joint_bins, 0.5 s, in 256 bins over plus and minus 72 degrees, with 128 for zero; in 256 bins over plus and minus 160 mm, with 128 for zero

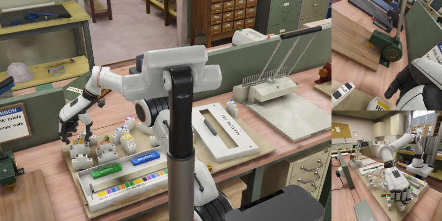R joints -6 45 60 16 79 -106, 750 211 110, -1 0 -100, 23 97 0, 38, tips 22 26 177, 22 107 178, 9 62 105, -14 57 94, -30 55 85. Torso joints 424. Base. Camera -516 406 1009, 76 -37 -53, -45 -89 -3

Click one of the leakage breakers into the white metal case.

128 129 130 130 125 127 48 128 133 128 128 122 128 128 128 128 128 128 128 128 128 128 128 128 128 128
